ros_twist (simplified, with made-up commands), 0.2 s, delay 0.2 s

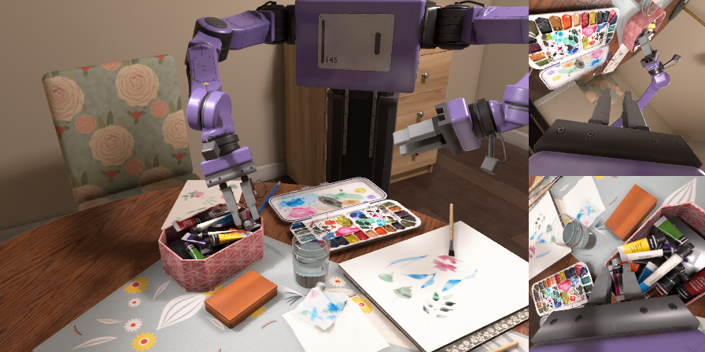R 718 -93 87, 30 42 -86, 47 -85 -24, 23. L 565 170 200, 0 -91 -42, 52 -36 78, 24. Camera 1380 199 549, -83 -31 -46, -33 94 -4

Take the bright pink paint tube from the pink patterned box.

right_twist: {linear: {x: 0.000, y: 0.001, z: -0.001}, angular: {x: 0.00, y: 0.00, z: 0.00}}
right_gripper: {position: 0.021}
left_twist: {linear: {x: 0.000, y: 0.000, z: 0.000}, angular: {x: 0.00, y: 0.00, z: 0.00}}
left_gripper: {position: 0.024}
